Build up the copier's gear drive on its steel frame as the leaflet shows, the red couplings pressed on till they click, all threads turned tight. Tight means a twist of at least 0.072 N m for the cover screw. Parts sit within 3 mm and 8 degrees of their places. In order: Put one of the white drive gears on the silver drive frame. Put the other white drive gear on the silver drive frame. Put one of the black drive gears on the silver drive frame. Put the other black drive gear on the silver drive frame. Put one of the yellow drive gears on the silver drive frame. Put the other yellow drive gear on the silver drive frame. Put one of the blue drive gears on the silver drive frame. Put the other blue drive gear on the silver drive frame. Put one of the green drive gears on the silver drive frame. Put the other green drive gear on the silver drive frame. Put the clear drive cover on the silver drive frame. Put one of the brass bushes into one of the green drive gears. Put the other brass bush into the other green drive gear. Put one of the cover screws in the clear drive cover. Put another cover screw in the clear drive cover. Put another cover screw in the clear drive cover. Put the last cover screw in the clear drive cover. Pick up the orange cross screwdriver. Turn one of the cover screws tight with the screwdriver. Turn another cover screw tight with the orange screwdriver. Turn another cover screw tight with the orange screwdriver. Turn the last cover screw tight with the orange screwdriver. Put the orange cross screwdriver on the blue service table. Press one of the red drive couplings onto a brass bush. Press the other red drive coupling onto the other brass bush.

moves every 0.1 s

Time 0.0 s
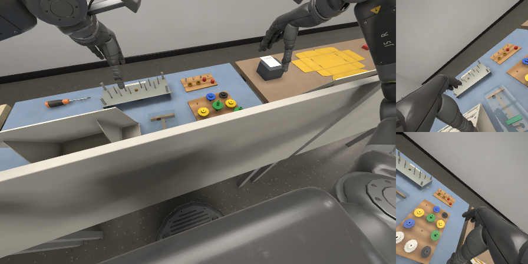C556 R552560360500600500470500596096t515488623i521606624m504606625r487607622l472604602e612559301 L442563344500600500529500404096t515512623i521394624m504394625r487393622l472396602e385527274 E483553

R499499499 L499499499
E491497
E469488
E437475
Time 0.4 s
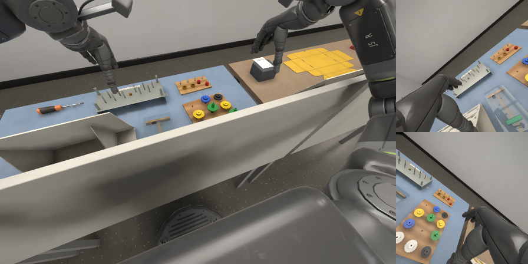C554 R543561363500600500464500593096t515488623i521606624m504606625r487607622l472604602e606559309 L434564340500600500536500407096t515512623i521394624m504394625r487393622l472396602e382527266 E479552

E404462
R500498498 L500499498 E378452
E360445
E356443
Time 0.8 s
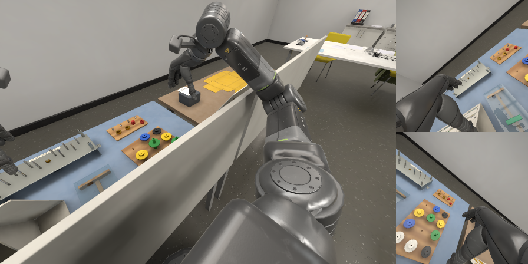C542 R472565368500600500422500563096t515488623i521606624m504606625r487607622l472604602e553563353 L389568293500600500578500437096t515512623i521394624m504394625r487393622l472396602e381531203 E449540

E364446
E384454
E414466
E449480
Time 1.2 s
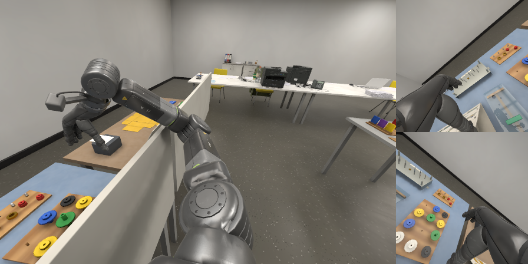C530 R411569340500600500402500519096t515488623i521606624m504606625r487607622l472604602e490567365 L372572235500600500598500481096t515512623i521394624m504394625r487393622l472396602e407535152 E421529

hold
hold
hold
hold
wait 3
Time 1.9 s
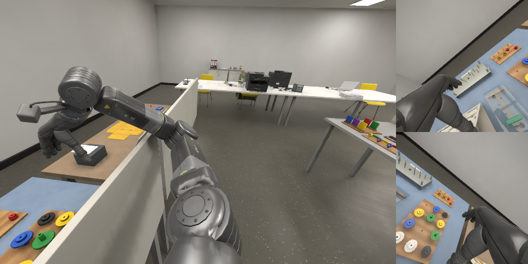C528 R405569336500600500401500514096t515488623i521606624m504606625r487607622l472604602e483568364 L372572229500600500599500486096t515512623i521394624m504394625r487393622l472396602e411536148 E418528

Le504490499
Le507482500
Le510476500
Le508481501
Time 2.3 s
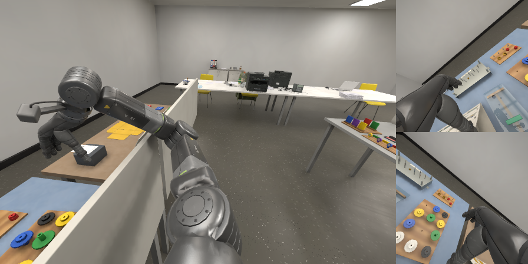C528 R405569336500600500401500514096t515488623i521606624m504606625r487607622l472604602e483568364 L372573229500600500599500486096t515512623i521394624m504394625r487393622l472396602e413530147 E418528

hold
hold
hold
R501489498501500504500 L501491498501500503500
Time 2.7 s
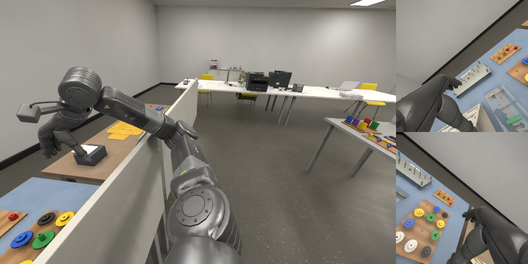C528 R405569336500600500401500514096t515488623i521606624m504606625r487607622l472604602e483568364 L372573229500600500599500486096t515512623i521394624m504394625r487393622l472396602e414528147 E418528

R502478498501500508500 L502481498501500507500
R504466498502500513500 L503470498501500510500
R504459498502500516500 L504465498502500512500
R504455498503500517500 L504462499502500513500e511483496
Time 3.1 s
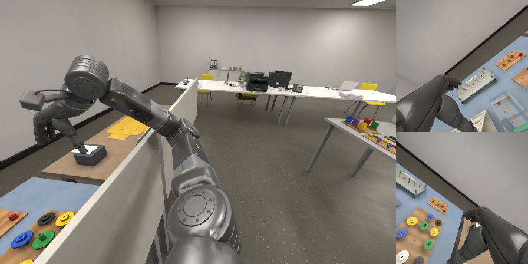C528 R405558335484599502402484514096t515488623i521606624m504606625r487607622l472604602e485566365 L372562229488599502598512486096t515512623i521394624m504394625r487393622l472396602e417524146 E418528

R503455498502500517500 L503461499502500514500e512483497
R503461499502500515500 L502461499502500514500e511485497
R502469499502500512500 L502463498502500513500e510488497
R502477499501500509500 L502467498502500511500e509489498
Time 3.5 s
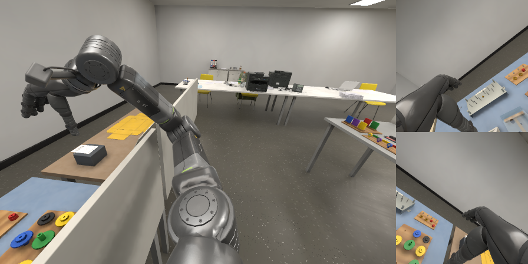C528 R405542336463593506408463513096t515488623i521606624m504606625r487607622l472604602e485563365 L372547229469595505594532486096t515512623i521394624m504394625r487393622l472396602e421517144 E418528

R501485498501500506500 L502474498501500509500e507491498
R501491499 L501481498501500507500
R500495498 L501487499501500505500
R500498499500500501500 L500494499
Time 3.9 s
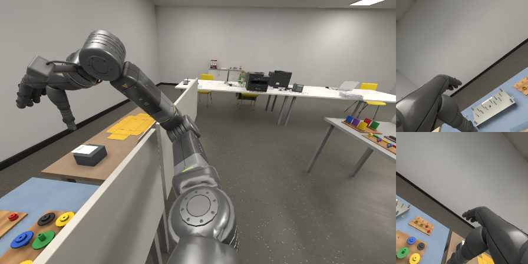C528 R405538336458591506410458513096t515488623i521606624m504606625r487607622l472604602e485563365 L372538229459591506590541487096t515512623i521394624m504394625r487393622l472396602e423515144 E418528

L500496499500500501500
R500499499500500500500
hold
hold
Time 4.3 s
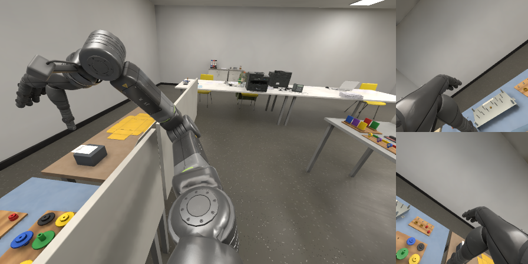C528 R405537335458591506410458513096t515488623i521606624m504606625r487607622l472604602e485563365 L372537229458591506590542487096t515512623i521394624m504394625r487393622l472396602e424515144 E418528

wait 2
R501499498
L501499497
R501498498
hold
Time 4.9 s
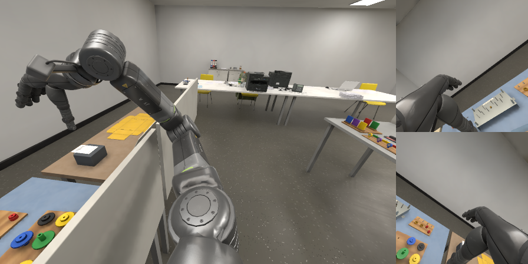C528 R405537335458591506410458513096t515488623i521606624m504606625r487607622l472604602e485563365 L372537228458591506590542487096t515512623i521394624m504394625r487393622l472396602e424515143 E418528

hold
hold
B497499498
B488496494
B475491487
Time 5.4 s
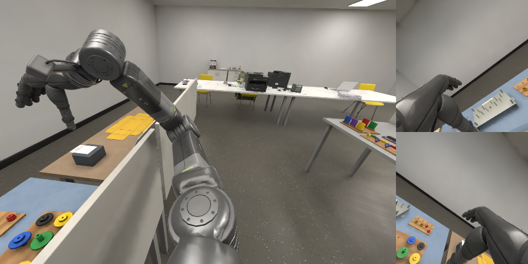C528 R405538335459591506410458513096t515488623i521606624m504606625r487607622l472604602e487563365 L372538229459591506590542487096t515512623i521394624m504394625r487393622l472396602e425515144 E418528

B462486480
B453483475
B445481471
B443480470
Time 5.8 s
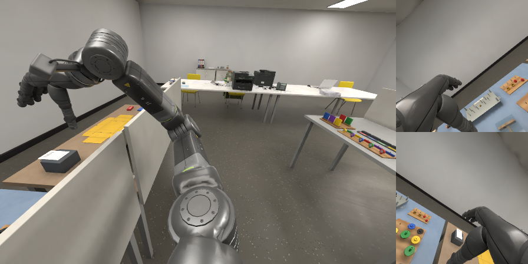C528 R406537335458590506410457513096t515488623i521606624m504606625r487607622l472604602e486562365 L373537228458591506590542487096t515512623i521394624m504394625r487393622l472396602e424514143 E418528

B443480470
B447482471
B454485475
B464488480
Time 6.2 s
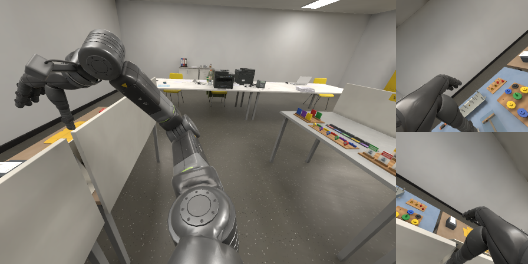C529 R405537335458590506410457513096t515488623i521606624m504606625r487607622l472604602e483563364 L372537228458591506590542487096t515512623i521394624m504394625r487393622l472396602e423515143 E418528

B476491487
B488495494
B498498496
R494501498 B500498492
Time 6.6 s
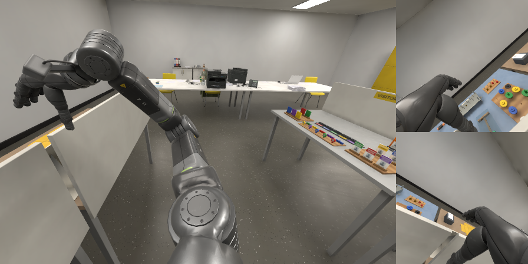C528 R404537335458590506410457513096t515488623i521606624m504606625r487607622l472604602e482563364 L371537228458591506590542487096t515512623i521394624m504394625r487393622l472396602e422515143 E418528

B499495484
B496492476
B495489468
B493487461
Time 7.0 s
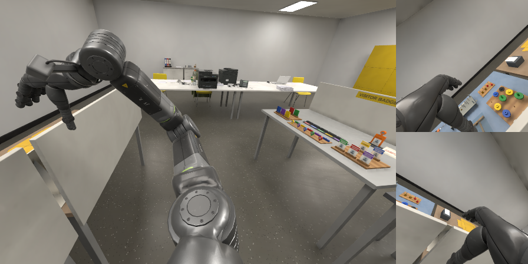C528 R405537335458591506410458513096t515488623i521606624m504606625r487607622l472604602e485563365 L372538229458591506590542487096t515512623i521394624m504394625r487393622l472396602e424515144 E418528

B493485455
B492484449
B491482444
B490480437
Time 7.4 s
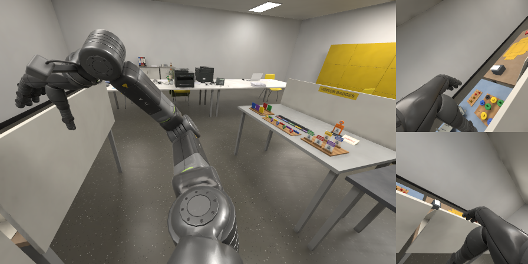C528 R405538335458591506410458513096t515488623i521606624m504606625r487607622l472604602e485563365 L372538229458591506590542487096t515512623i521394624m504394625r487393622l472396602e424515144 E418528

B489479432
B488477428
B488476426
B487475421
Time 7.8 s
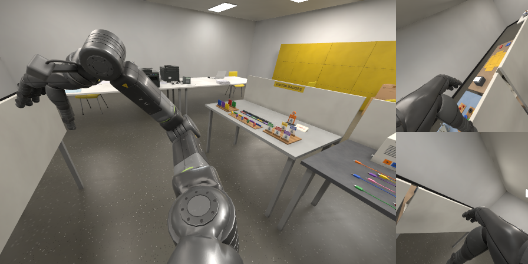C528 R405537335458591506410458513096t515488623i521606624m504606625r487607622l472604602e485563365 L372537229458591506590542487096t515512623i521394624m504394625r487393622l472396602e424515144 E418528

B487475419
B487474419
B486473416
B486474416
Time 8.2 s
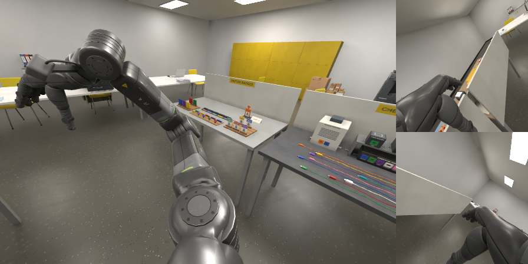C528 R405538335458591506410458513096t515488623i521606624m504606625r487607622l472604602e485563365 L372538228458591506590542487096t515512623i521394624m504394625r487393622l472396602e424515144 E418528

B486474418
B487474419
B487475421
B487476421
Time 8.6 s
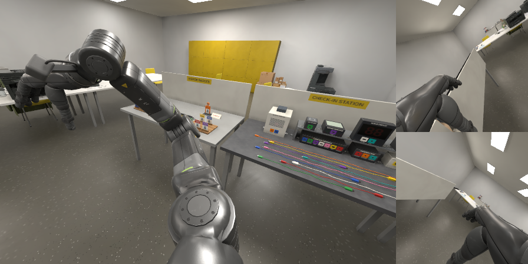C528 R405537335458591506410458513096t515488623i521606624m504606625r487607622l472604602e485563364 L372537228458591506590542487096t515512623i521394624m504394625r487393622l472396602e424515143 E418528

B487476424
B489477428
B490478433
B490480438
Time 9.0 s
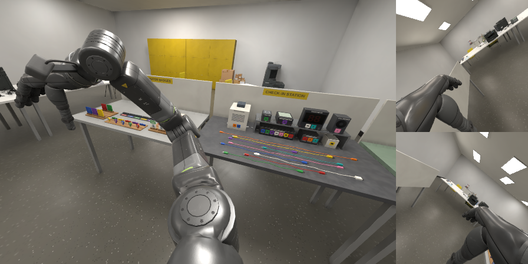C528 R405537335458591506410458513096t515488623i521606624m504606625r487607622l472604602e484563365 L372537228458591506590542487096t515512623i521394624m504394625r487393622l472396602e424515143 E418528

B491482444
B492484449
B493486456
B494488463
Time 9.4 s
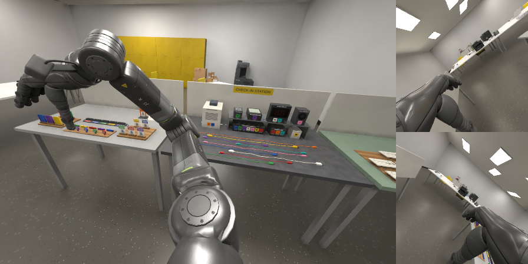C528 R405537335458591506410458513096t515488623i521606624m504606625r487607622l472604602e484563364 L372537228458591506590542487096t515512623i521394624m504394625r487393622l472396602e424515143 E418528

B495490470
B497493477
B498495484
B499497492
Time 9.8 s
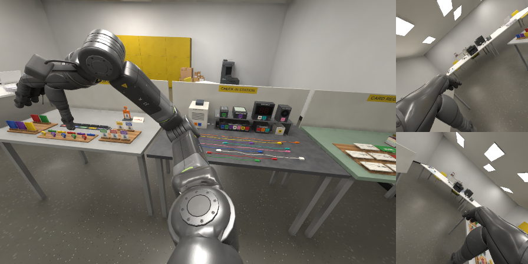C528 R405537335458591506410458513096t515488623i521606624m504606625r487607622l472604602e484563364 L372537228458591506590542487096t515512623i521394624m504394625r487393622l472396602e423515143 E418528

hold
hold
hold
R500499498499500500500
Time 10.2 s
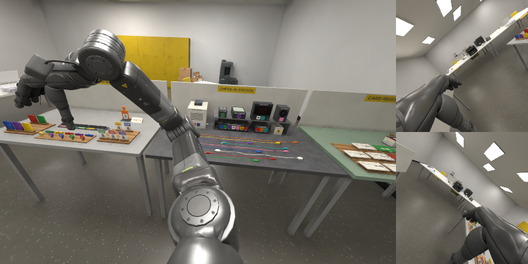C528 R405537335458591506410458513096t515488623i521606624m504606625r487607622l472604602e485563365 L372537228458591506590542487096t515512623i521394624m504394625r487393622l472396602e424515143 E418528

R499500494496499500500
R498501488492497501500
R496502481488495501500
R495502474483494501500
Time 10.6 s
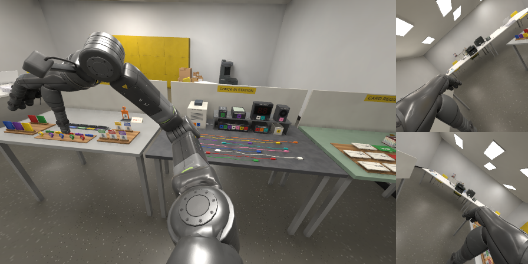C528 R404538330457590495410458514096t515488623i521606624m504606625r487607622l472604602e484564365 L372537228458591506590542487096t515512623i521394624m504394625r487393622l472396602e424515143 E418528

R495502468478493500500
R497501463473492499500
R499499459468491498500e503508500
R502495457463491496500
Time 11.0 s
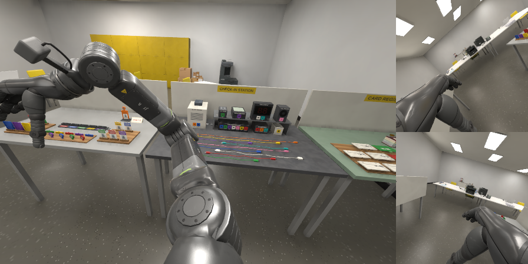C528 R403539315461582459408465518096t515488623i521606624m504606625r487607622l472604602e484567365 L372537228458591506590542487096t515512623i521394624m504394625r487393622l472396602e424515143 E418528

R505489457458490493500
R508484459453490490500e502514499
R510478463448490486500e504516499
R512471470444490482500e506516499
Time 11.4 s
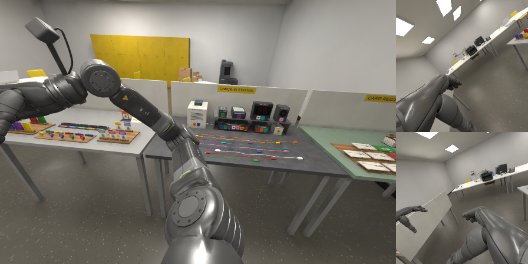C528 R406531297478543412402491520096t515488623i521606624m504606625r487607622l472604602e484572364 L372537228458591506590542487096t515512623i521394624m504394625r487393622l472396602e424515143 E418528

R512465481441489478500e505517498
R511461494438488473500e507518498
R508460507435486470500e510519498
R505463520435485468500e511519497
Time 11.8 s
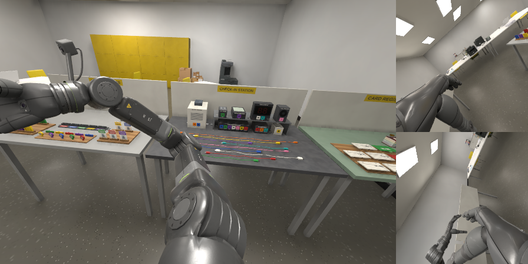C528 R411513293495462408406534491096t515488623i521606624m504606625r487607622l472604602e487579363 L372537229458591506590542487096t515512623i521394624m504394625r487393622l472396602e424515144 E418528

R501468532435484466500e513519497
R497476541435483465500e515517497
R492487548436482465500e518516497
R487500552436482466500e519514497
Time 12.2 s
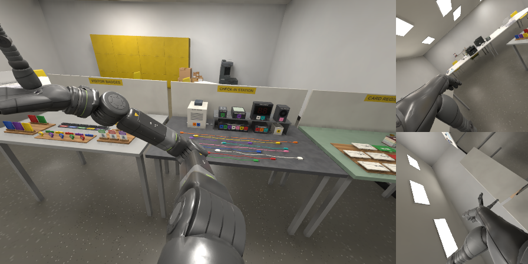C528 R409501312476408470436539434096t515488623i521606624m504606625r487607622l472604602e494586362 L372537228458591506590542487096t515512623i521394624m504394625r487393622l472396602e424515143 E418528

R483514554436482466500
R480529553436483466500
R480540548437484467500
R482551541438486468500
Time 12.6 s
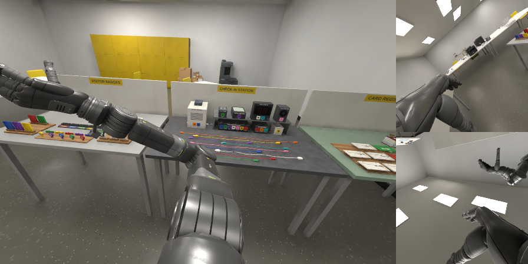C528 R400513337433435536463487408096t515488623i521606624m504606625r487607622l472604602e502590361 L372537228458591506590542487096t515512623i521394624m504394625r487393622l472396602e424515143 E418528

R486560533439488468500
R491565524442491469500
R496566514446494471500e519502497
R502567507448497472500e519500497
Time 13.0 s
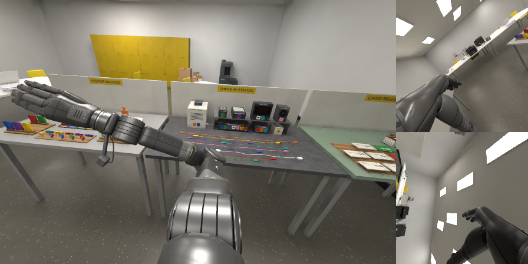C528 R395542349414509550457435437096t515488623i521606624m504606625r487607622l472604602e511592360 L372537228458591506590542487096t515512623i521394624m504394625r487393622l472396602e424515143 E418528

R507564501452499473500e519498498
R511562497457501474500e518497498
R514560495464503476500e517498497
R516557494471504477500e516499497
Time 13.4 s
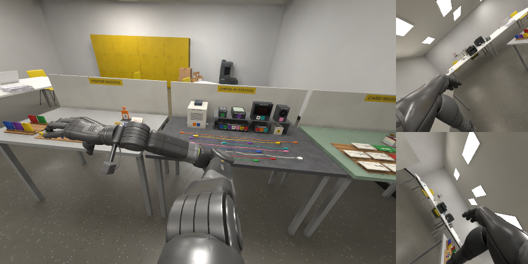C528 R399570348427563527432429481096t515488623i521606624m504606625r487607622l472604602e518591358 L372537228458591506590542487096t515512623i521394624m504394625r487393622l472396602e424515143 E418528

R517553495477504479500e515500496
R517546496482504481500e513499497
R516540497487503484500e511501496
R514532497490502487500e509501497
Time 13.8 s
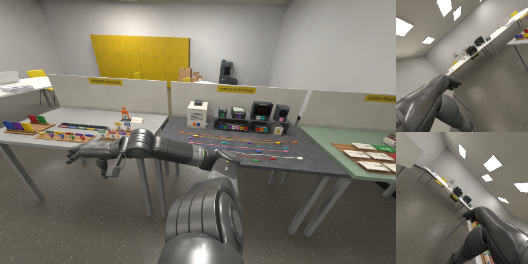C528 R407591346449585509414448503096t515488623i521606624m504606625r487607622l472604602e524592357 L372537228458591506590542487096t515512623i521394624m504394625r487393622l472396602e423515143 E418528

R511524498493502490500e507500498
R508516498496502493500e505499499
R504507498
R501502499500500499500
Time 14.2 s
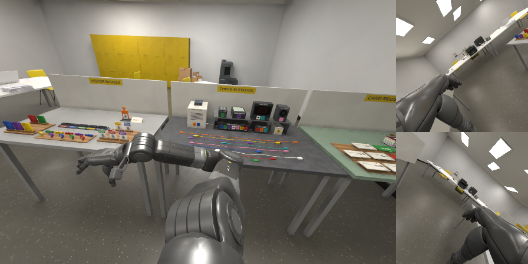C528 R411599345458590504410457508096t515488623i521606624m504606625r487607622l472604602e526592356 L372537228458591506590542487096t515512623i521394624m504394625r487393622l472396602e424515143 E418528

hold
hold
R499499499500500500500
hold
L500502495
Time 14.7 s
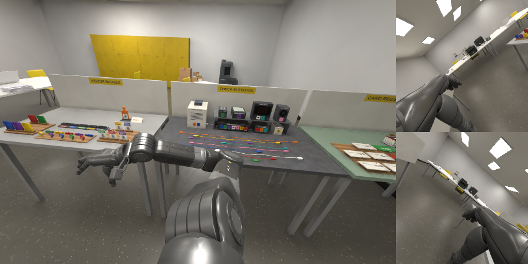C528 R411599345458591504410458508096t515488623i521606624m504606625r487607622l472604602e526592356 L372537228458591506590542487096t515512623i521394624m504394625r487393622l472396602e424515143 E418528

R500499499 L501509486
L502517475
L504525464
L505529456500501500500
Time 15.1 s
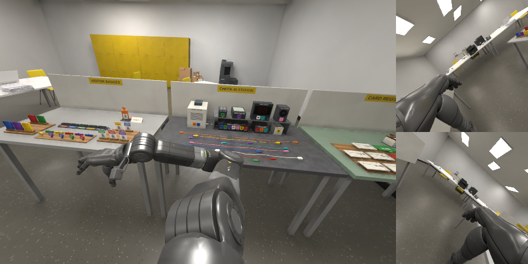C528 R411599345458591504410458508096t515488623i521606624m504606625r487607622l472604602e526592356 L373545217458591506590543487096t515512623i521394624m504394625r487393622l472396602e425520134 E418528

L505531453e518526456
L505532454e521527457
L505532455500501499500e524530459
L505531456e527533460
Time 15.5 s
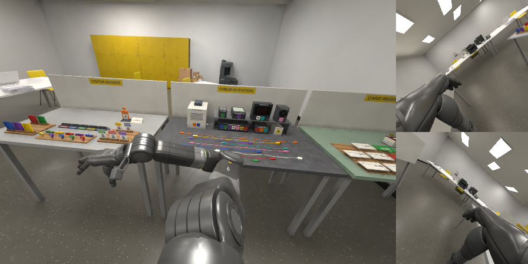C528 R411600345458591504410458508096t515488623i521606624m504606625r487607622l472604602e526592356 L375558199458591507589542485096t515512623i521394624m504394625r487393622l472396602e433532117 E418528

L505532454e532535462
L505531455500501500500
L505532454
L505531455
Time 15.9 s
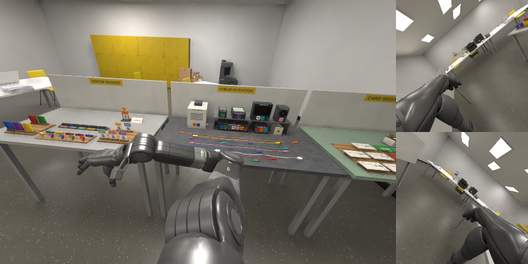C528 R411600345458591504410458508096t515488623i521606624m504606625r487607622l472604602e526592356 L378571181458591507589542484096t515512623i521394624m504394625r487393622l472396602e448547102 E418528

L505532455
L504532455
L504532455500501500500
L504532455
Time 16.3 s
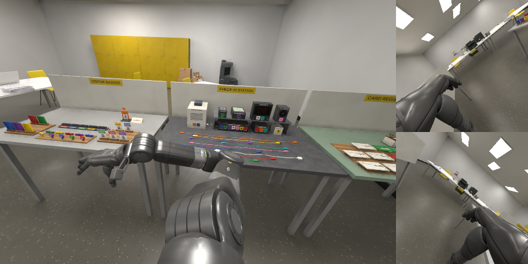C528 R411599345458591504410458508096t515488623i521606624m504606625r487607622l472604602e526592356 L380585163458591508589543484096t515512623i521394624m504394625r487393622l472396602e467560094 E418528

L505532454500501500500e550525496
L504530458e543523499
L503525464e534515501
L502520472e525510502
